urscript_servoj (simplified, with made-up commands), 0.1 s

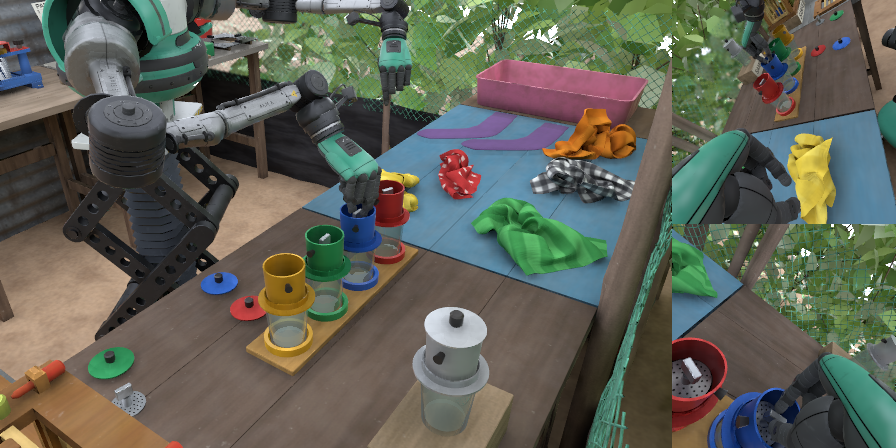R joints 55 65 -65 125 34 -91 90, 452 -265 167, -1 -1 -100, 83 -56 0, 2, tips 14 34 124, 16 57 126, 7 45 63, -10 43 56, -22 41 51. L joints 73 52 -67 85 110 -77 -63, 508 196 220, 0 0 -100, 0 100 0, 5, tips 15 -32 124, 15 -61 125, 6 -44 74, -10 -40 66, -21 -39 60. Torso joints 296. Base. Camera 470 -1146 649, -6 86 -51, 100 6 -1
right: servoj([0.9559, 1.1333, -1.1302, 2.1785, 0.5914, -1.5838, 1.5734])
right: rq_move(251)
right: set_thumb([0.014, 0.034, 0.124])
right: set_index([0.016, 0.057, 0.126])
right: set_middle([0.007, 0.045, 0.063])
right: set_ring([-0.010, 0.043, 0.056])
right: set_little([-0.022, 0.041, 0.051])
left: servoj([1.2760, 0.9120, -1.1708, 1.4750, 1.9113, -1.3401, -1.1068])
left: rq_move(242)
left: set_thumb([0.015, -0.032, 0.124])
left: set_index([0.015, -0.061, 0.125])
left: set_middle([0.006, -0.044, 0.074])
left: set_ring([-0.010, -0.040, 0.066])
left: set_little([-0.021, -0.039, 0.060])
set_torso([0.296])
set_base([0.000, 0.000, 0.0000])

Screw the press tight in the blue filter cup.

right: servoj([0.9481, 1.2852, -1.1030, 2.2223, 0.7035, -1.2761, 1.2254])
right: rq_move(240)
right: set_thumb([0.014, 0.032, 0.124])
right: set_index([0.015, 0.060, 0.126])
left: servoj([1.2761, 0.9122, -1.1710, 1.4764, 1.9108, -1.3397, -1.1057])
left: rq_move(241)
left: set_thumb([0.015, -0.033, 0.124])
left: set_index([0.015, -0.062, 0.125])
set_base([0.000, 0.000, 0.0001])
